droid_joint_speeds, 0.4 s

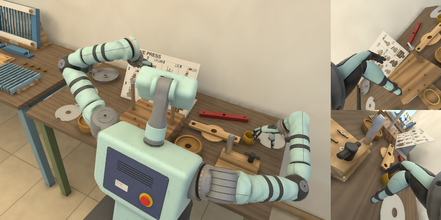R joints 60 59 -17 80 136 -115 -20, 574 -295 868, -1 0 -100, 12 99 0, 77, tips 13 -6 105, 17 81 107, 3 85 105. L joints 113 95 -41 132 148 -124 111, 389 231 1112, 0 0 -100, -100 0 0, 81, tips 13 10 103, 18 -89 104, 3 -90 105. Torso joints 135. Base. Camera -416 -319 1720, 69 38 -62, 51 -86 5

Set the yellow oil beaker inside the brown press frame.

[0.21, -0.02, -0.10, -0.08, 0.06, -0.05, 0.11, 0.05, 0.000, 0.000, 0.000, 0.000, 0.000, 0.000, 0.000, 0.000, 0.000, 0.00, 0.00, 0.00, 0.00, 0.00, 0.00, 0.00, 0.00, 0.000, 0.000, 0.000, 0.000, 0.000, 0.000, 0.000, 0.000, 0.000, 0.000, 0.000, 0.000, 0.000]
